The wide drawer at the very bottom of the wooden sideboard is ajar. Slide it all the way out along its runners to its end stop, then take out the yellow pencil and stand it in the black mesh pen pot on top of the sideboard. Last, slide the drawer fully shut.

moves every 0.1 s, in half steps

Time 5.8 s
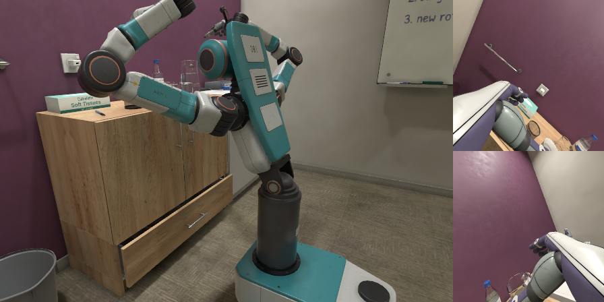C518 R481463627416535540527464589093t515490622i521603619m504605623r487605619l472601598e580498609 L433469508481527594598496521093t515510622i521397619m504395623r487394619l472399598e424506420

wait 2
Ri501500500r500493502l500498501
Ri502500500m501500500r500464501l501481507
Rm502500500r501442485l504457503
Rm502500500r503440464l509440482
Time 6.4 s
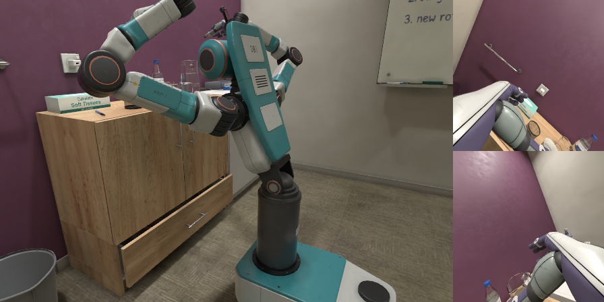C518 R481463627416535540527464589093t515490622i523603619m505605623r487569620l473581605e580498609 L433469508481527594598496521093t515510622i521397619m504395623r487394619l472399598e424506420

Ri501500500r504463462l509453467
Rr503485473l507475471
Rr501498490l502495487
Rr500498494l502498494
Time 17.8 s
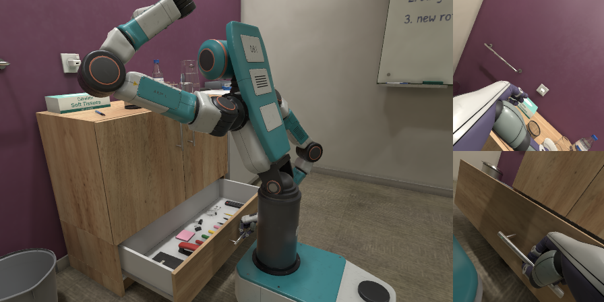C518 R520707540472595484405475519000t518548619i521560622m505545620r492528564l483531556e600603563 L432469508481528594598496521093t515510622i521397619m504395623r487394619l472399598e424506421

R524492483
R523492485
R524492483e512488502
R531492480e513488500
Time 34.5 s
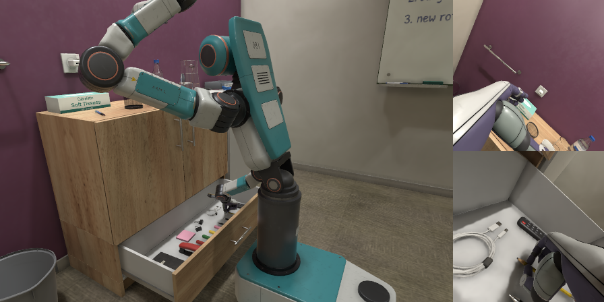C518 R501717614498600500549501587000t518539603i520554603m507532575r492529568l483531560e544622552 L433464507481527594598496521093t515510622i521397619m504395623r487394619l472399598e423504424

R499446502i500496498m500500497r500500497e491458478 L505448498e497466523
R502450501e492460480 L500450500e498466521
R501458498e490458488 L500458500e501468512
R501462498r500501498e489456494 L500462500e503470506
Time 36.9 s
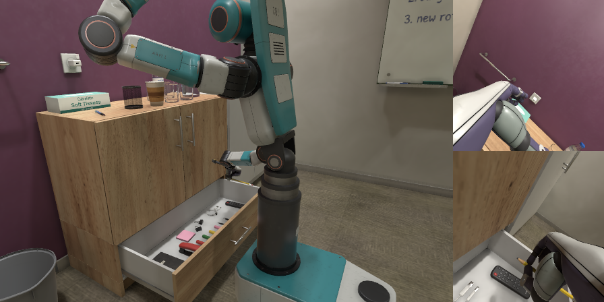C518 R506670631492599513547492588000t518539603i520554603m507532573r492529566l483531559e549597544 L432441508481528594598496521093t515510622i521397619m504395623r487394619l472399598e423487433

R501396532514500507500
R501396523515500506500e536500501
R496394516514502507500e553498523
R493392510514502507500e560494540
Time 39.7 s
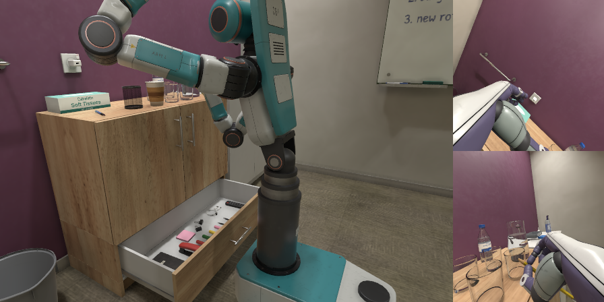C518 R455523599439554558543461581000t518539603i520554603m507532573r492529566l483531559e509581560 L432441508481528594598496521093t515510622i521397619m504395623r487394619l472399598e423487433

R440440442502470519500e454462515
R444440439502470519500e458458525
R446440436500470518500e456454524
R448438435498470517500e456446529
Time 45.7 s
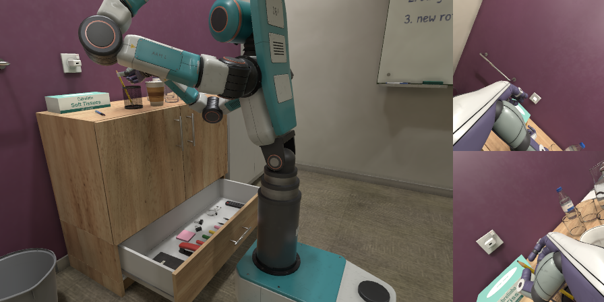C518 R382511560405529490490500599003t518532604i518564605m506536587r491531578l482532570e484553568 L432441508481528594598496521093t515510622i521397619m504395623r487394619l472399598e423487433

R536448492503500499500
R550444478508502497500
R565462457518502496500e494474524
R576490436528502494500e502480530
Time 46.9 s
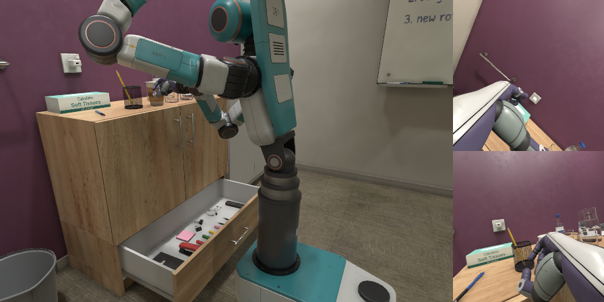C518 R424532537414551500475458587003t518532604i518564605m506536587r491531578l482532570e500572568 L432441508481528594598496521093t515510622i521397619m504395623r487394619l472399598e423487433

R545596492517494484500
R543598495516496486500
R541598499515496488500
R541596503515496488500e588538512
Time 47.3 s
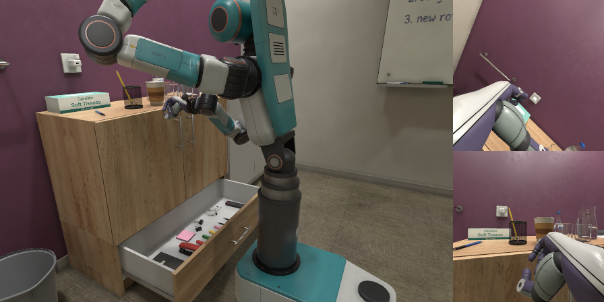C518 R433551536419559504468451581003t518532604i518564605m506536587r491531578l482532570e516581573 L432441508481528594598496521093t515510622i521397619m504395623r487394619l472399598e423487433

R546596508514496489500e595534513
R549594510514496491500
R553592516514494491500
R556588518514494491500
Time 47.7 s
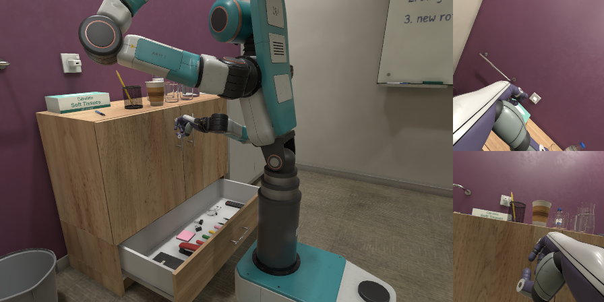C518 R445575539424565508460444573003t518532604i518564605m506536587r491531578l482532570e537586578 L432441508481528594598496521093t515510622i521397619m504395623r487394619l472399598e423487433

R560584520514494491500
R563584522514492491500e579480543
R567582523511492492500e574474543
R569580524510492494500
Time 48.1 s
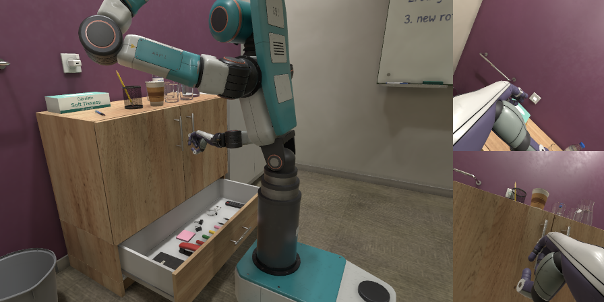C518 R460594544427568510453440565003t518532604i518564605m506536587r491531578l482532570e555582587 L432441508481528594598496521093t515510622i521397619m504395623r487394619l472399598e423487433

R569578524512492495500
R570576525513492493500
R572574526513492493500
R574572527512492495500e549466523
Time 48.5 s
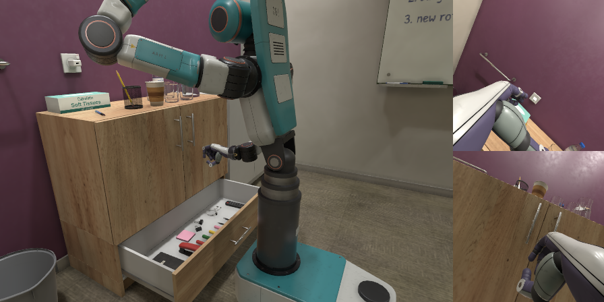C518 R476611549430570512446436555003t518532604i518564605m506536587r491531578l482532570e570575593 L432441508481528594598496521093t515510622i521397619m504395623r487394619l472399598e423487433

R575572525512492495500e542468519
R577572524512492495500e538474513
R578568523512490495500
R579568521512490495500
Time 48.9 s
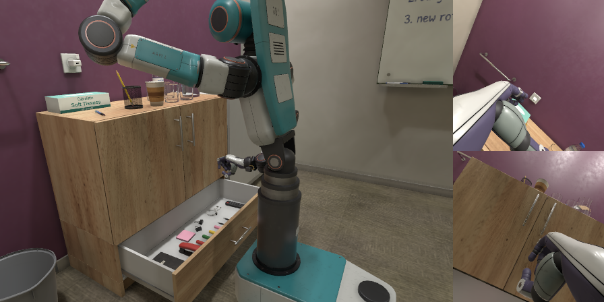C518 R494627555431572514440434545003t518532604i518564605m506536587r491531578l482532570e579569596 L432441508481528594598496521093t515510622i521397619m504395623r487394619l472399598e423487433

R579568521512492495500
R581566522512492495500
R582566520512492495500
R582564520512492495500e513500493
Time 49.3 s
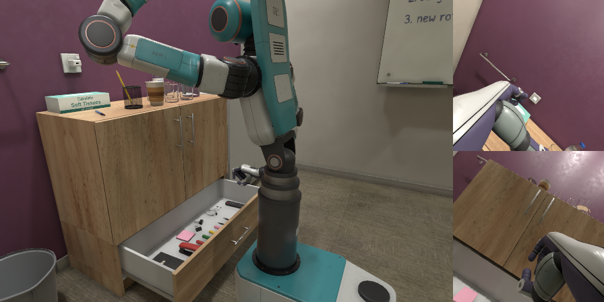C518 R512642559433573516435433535003t518532604i518564605m506536587r491531578l482532570e585567595 L432441508481528594598496521093t515510622i521397619m504395623r487394619l472399598e423487433

R584564521513492493500e509504491
R581564522513490493500e509508487
R577558517510492494500
R566550516509494496500
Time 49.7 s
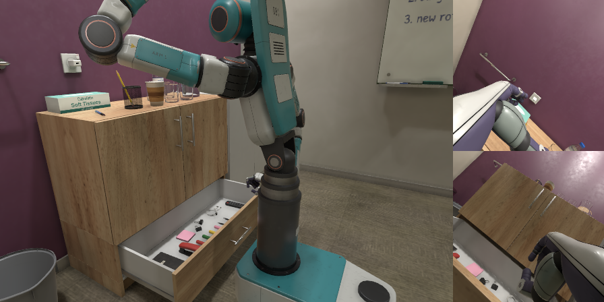C518 R530656564435574518430433525003t518532604i518564605m506536587r491531578l482532570e587569592 L432441508481528594598496521093t515510622i521397619m504395623r487394619l472399598e423487433

R554538512507494495500
R538528509505496496500
R522514505
R506504501
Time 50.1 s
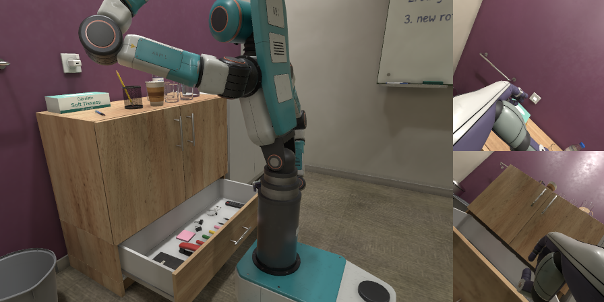C518 R537661565436575518428433521003t518532604i518564605m506536587r491531578l482532570e588571589 L432441508481528594598496521093t515510622i521397619m504395623r487394619l472399598e423487433

hold
hold
hold
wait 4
R500504500 L500502500
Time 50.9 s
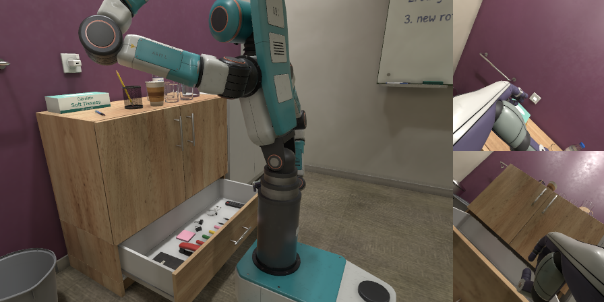C518 R537661565436575518428434521003t518532604i518564605m506536587r491531578l482532570e588571589 L432441508481528594598496521093t515510622i521397619m504395623r487394619l472399598e423487433

R501512498e515510492 L497514501e492518516
R501526498e529520488 L496528503e486532527
R503538499e530530486 L495540504e483540527
R503544499500500500500e523538482 L499546502501500498500e485542515
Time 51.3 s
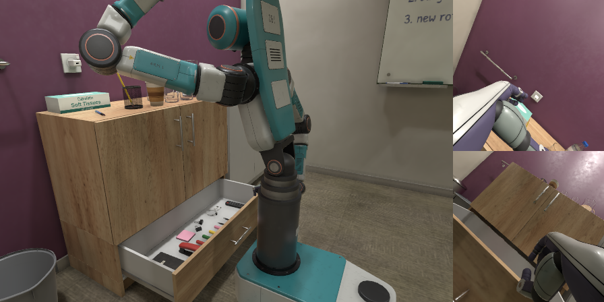C518 R537668565437575518428434521003t518532604i518564605m506536587r491531578l482532570e593575586 L431449508481528594598495521093t515510622i521397619m504395623r487394619l472399598e420493437

R503550499e517542480 L500550500e488542501
R500548500e514542482 L500548500e491538495
R501542498500500500500e510538489 L497544501e493534496
R503542499e507538490 L500542500e493534496
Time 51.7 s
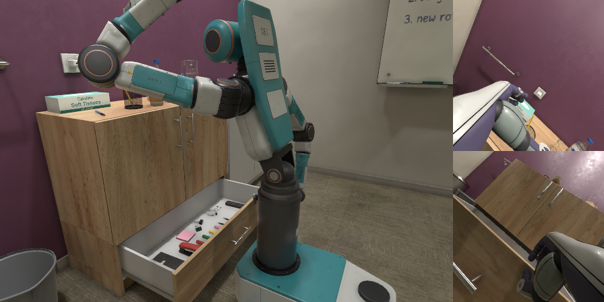C518 R537679565437575518428434521003t518532604i518564605m506536587r491531578l482532570e596585583 L431460509481528594598495521093t515510622i521397619m504395623r487394619l472399598e418502437

R500542500e506538489 L501540498e493532496
R500540500e505536491 L501538498e493530496
R500536500e506534492 L500538500e492528498
R500536500e505534494 L500536500e494528499
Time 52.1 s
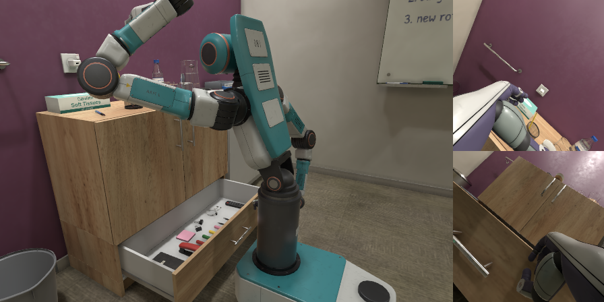C518 R538688565437575518428434521003t518532604i518564605m506536587r491531578l482532570e597593580 L431469509481528594598495521093t515510622i521397619m504395623r487394619l472399598e416510436

R498538499e505536491 L503538499e494528499
R497538501e506536488 L504538497e495528497
R499538502e508536484 L504536497e495528497
R497532501e509532487 L506528497499500502500e496524500
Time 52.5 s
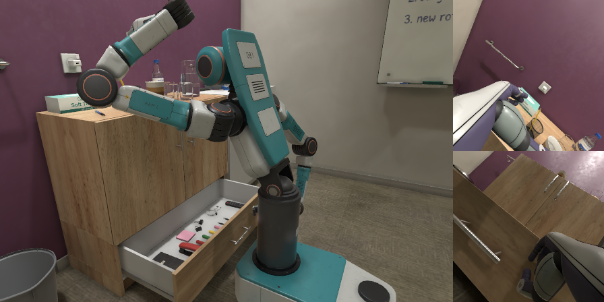C518 R537697565437575518428434521003t518532604i518564605m506536587r491531578l482532570e598601578 L431477508481528594598495521093t515510622i521397619m504395623r487394619l472399598e414516436

R497522501e511522488 L506518497e496516503
R496508503501500503500e511512483 L506506497
Re507502486 L505498498502500501500
hold
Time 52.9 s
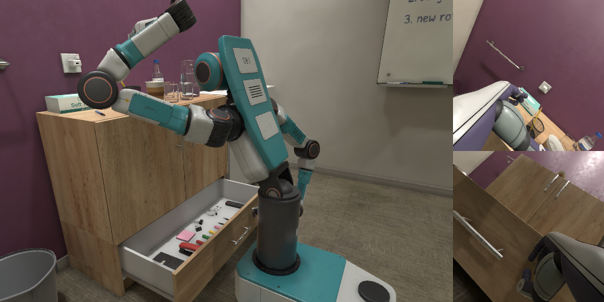C518 R536698565436574518429433521003t518532604i518564605m506536587r491531578l482532570e601604575 L433478508481527594598496521093t515510622i521397619m504395623r487394619l472399598e414518436

hold
L498502499
hold
R490500506
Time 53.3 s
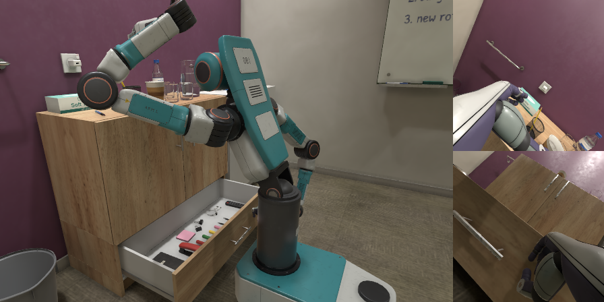C518 R536698565436574518429433521003t518532604i518564605m506536587r491531578l482532570e600604575 L432479508481527594598496521093t515510622i521397619m504395623r487394619l472399598e414518436

R480500512
R476500517
R474500516
R471500517
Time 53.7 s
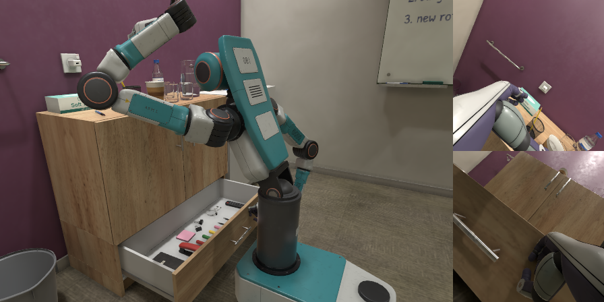C518 R532699568436575518428433521003t518532604i518563605m506536586r491531578l482532570e599605576 L432479508481527594598496521093t515510622i521397619m504395623r487394619l472399598e414518436

R464498522i500500499
R444500534
R430502540
R421502547i499503500
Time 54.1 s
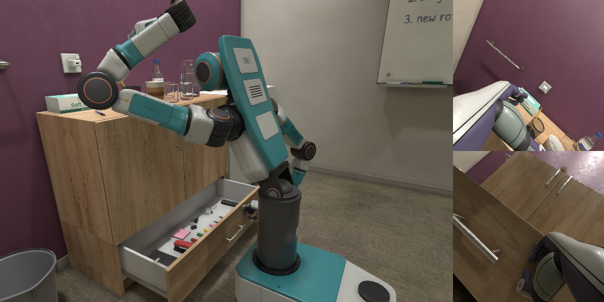C518 R524698573434573519430432520001t518532604i519561604m506535586r491531578l482532570e597606578 L432479508481527594598496521093t515510622i521397619m504395623r487394619l472399598e414518436

R415502551498500495500i499504501m500502502
R409500554e467510533
R405500557i499504501
R405500557
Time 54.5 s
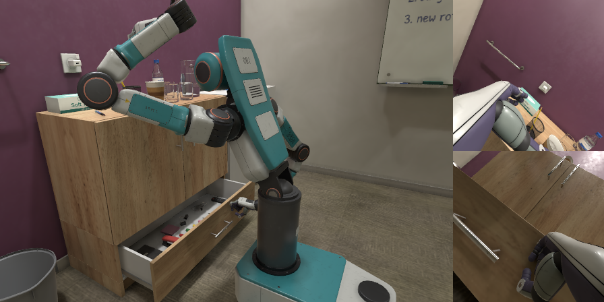C518 R505699584434573518429432520002t518532604i518563605m506536586r491531578l482532570e591609583 L432479508481527594598496521093t515510622i521397619m504395623r487394619l472399598e414518436

R408500556
R408500556
R408500556
R406500555i499503500m500502502
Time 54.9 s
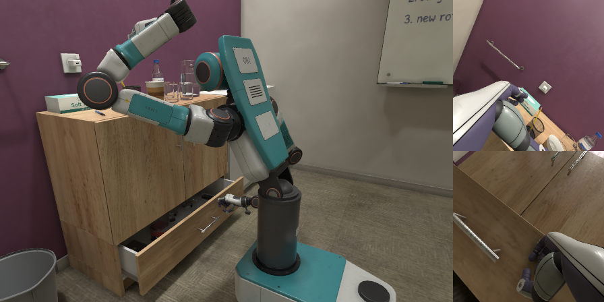C518 R488699594434573519429432520003t518532604i518564605m506536587r491531578l482532570e582613586 L432479508481527594598496521093t515510622i521397619m504395623r487394619l472399598e414518436

R409498554
R415498551e445514523
R422498545
R432498539
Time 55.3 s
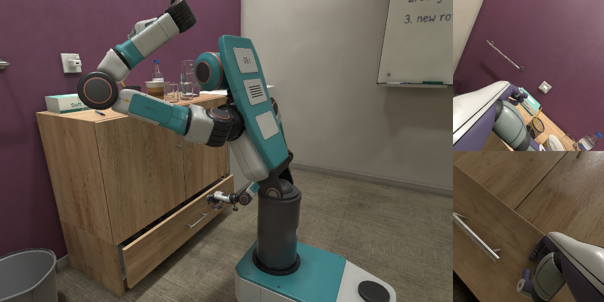C518 R473699604435573519429432520003t518532604i518564604m506537587r491531578l482532570e572617589 L432479508481527594598496521093t515510622i521397619m504395623r487394619l472399598e414518436

R442498533
R454498528
R464498522m499501501
R475498514
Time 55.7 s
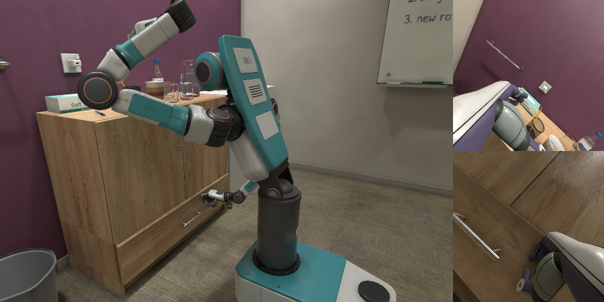C518 R466699608435574519429432520003t518532604i518564604m506537587r491531578l482532570e566619590 L432479508481527594598496521093t515510622i521397619m504395623r487394619l472399598e414518436

R485498508499500497500i500502501
hold
hold
R490498506i500501501m500501501
R487498507
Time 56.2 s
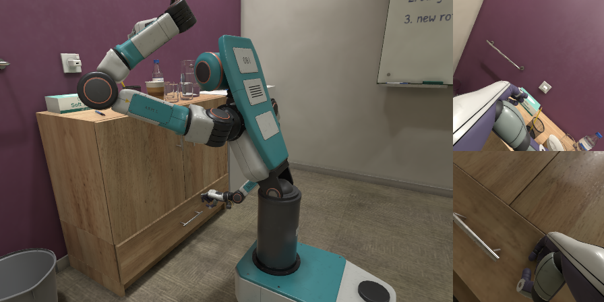C518 R465699608435573518429432520004t518532604i518565605m506537587r491531578l482532570e565619591 L432479508481527594598496521093t515510622i521397619m504395623r487394619l472399598e414518436

R484498510
R481498510m501501501
R480498512i500500499
R480498512
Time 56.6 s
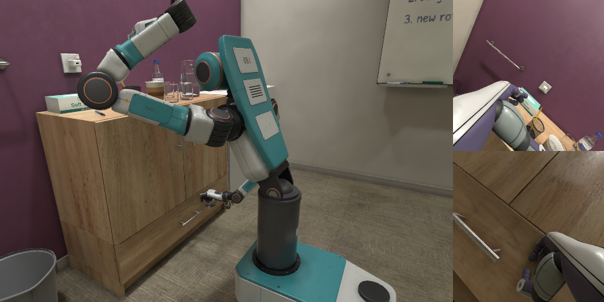C518 R464699609434573519429432519003t518532604i518564605m506536587r491531578l482532570e564619591 L432479508481527594598496521093t515510622i521397619m504395623r487394619l472399598e414518436

R477498513m500501501
R500500500498500499500
R500500500497500496500
R500502500
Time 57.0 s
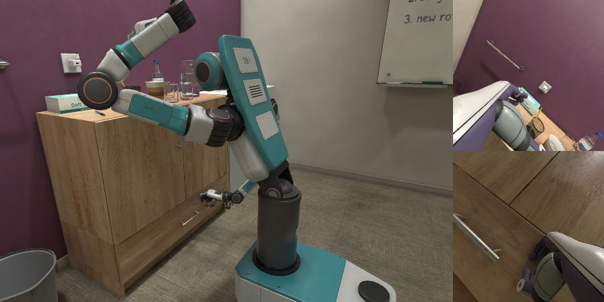C518 R464699609434573519430431519003t518532604i518564605m506536587r491531578l482532570e563619590 L432479508481527594598496521093t515510622i521397619m504395623r487394619l472399598e414518436

hold
Ri500499500
hold
R503498499499500497500t500498500i500502500
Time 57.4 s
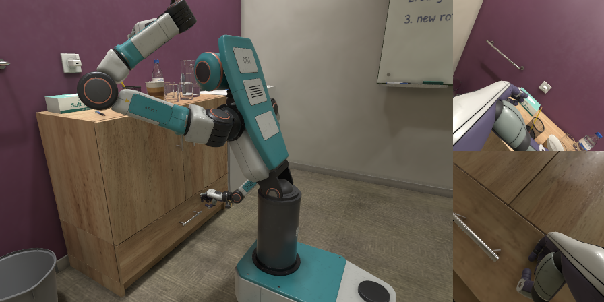C518 R464699609435573518429432519003t518532604i518564605m506536587r491531578l482532570e564619591 L432479508481527594598496521093t515510622i521397619m504395623r487394619l472399598e414518436

R520494488t500494500i499507500
R542486476499500497500t499491501i498512501m500500499
R558476467t499490502i498511500m500499499
R564468463t498490503i498510501
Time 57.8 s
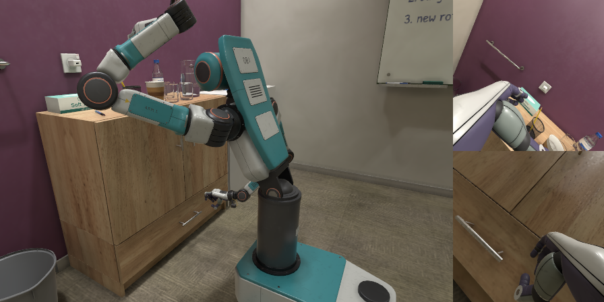C518 R474695603436575518428434520019t517521605i516576605m506536587r491531578l482532570e573616590 L432479508481527594598496521093t515510622i521397619m504395623r487394619l472399598e414518436

R560462466t498489506i498509506
R551460470t499488510i499510511
R540466476t499489513i499510514e538470504
R527476483t500491510i500507510e524478506
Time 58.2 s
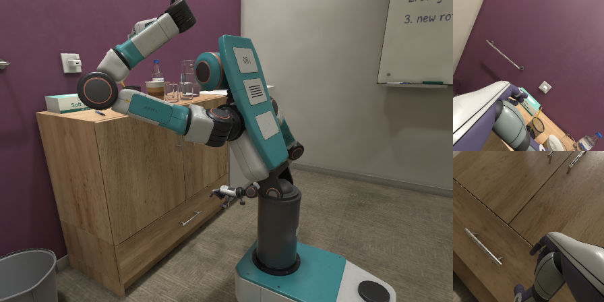C518 R484688597436575518428433520038t515509616i515588617m506536586r491531578l482532570e585608590 L432479508481527594598496521093t515510622i521397619m504395623r487394619l472399598e414518436

R514488491t502490506i501506504e512488504
Rt500489502i501510499
Rt499488501i500511498
R500500500t499491500i500509498
